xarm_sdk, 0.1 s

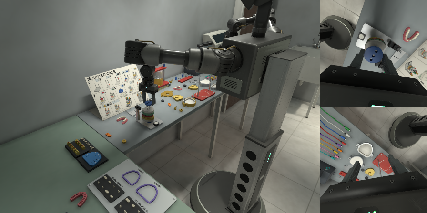R 435 -368 251, 0 0 -100, -85 53 0, 81. L 444 396 153, -1 1 -100, 93 36 0, 51. Base. Camera -458 1040 755, 67 -55 -50, -63 -78 0
right.set_servo_cartesian([434.9, -367.6, 251.0, -179.9, 0.1, -122.3])
right.set_gripper_position(625)
left.set_servo_cartesian([444.2, 396.1, 153.0, -179.9, -0.6, 111.3])
left.set_gripper_position(396)
base.move(0.0, 0.0, 0.0)

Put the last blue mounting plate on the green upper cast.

right.set_servo_cartesian([434.8, -367.7, 251.0, -179.9, 0.1, -122.3])
left.set_servo_cartesian([445.2, 395.5, 146.9, -179.9, -0.6, 111.3])
left.set_gripper_position(319)
